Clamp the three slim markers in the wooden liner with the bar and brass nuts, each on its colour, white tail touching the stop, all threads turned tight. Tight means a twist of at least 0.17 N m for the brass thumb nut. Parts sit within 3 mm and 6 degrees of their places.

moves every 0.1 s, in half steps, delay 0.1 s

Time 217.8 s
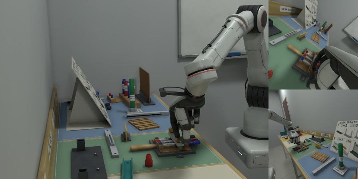C512 R535611545500600499484501599015t525541654i525591656m509562602r486557590l469557581e606511590

R502498501t500505500i500495500
Rt500505500l500500501
Rt499500500i501495500
Rt500498500i501495500
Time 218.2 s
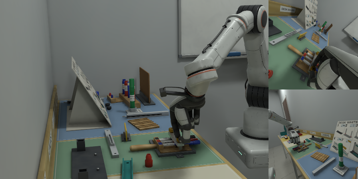C512 R535611545500600499483501599009t525544655i525588657m509561605r486557594l470555584e606511590

Rt500499500i500499500
R502500501t501507497i501495497m500500498r500501498l500501498
Rt501514494i502488493m500500495r500500496l501500496
Rt502518492i503483491r500500496l501501496
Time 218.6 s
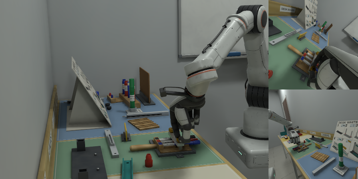C512 R535611545500600499484501599008t525545654i526586656m509561604r486557593l469556583e606511590

R502498501500504500500m500500495r500500496l501501496
R502498501500510500500t502517493i503483491m500500496r500500496l501501496
R502498501500512500500m500500496r500500496
R502498501500512500500m500500496r500501496l500501497
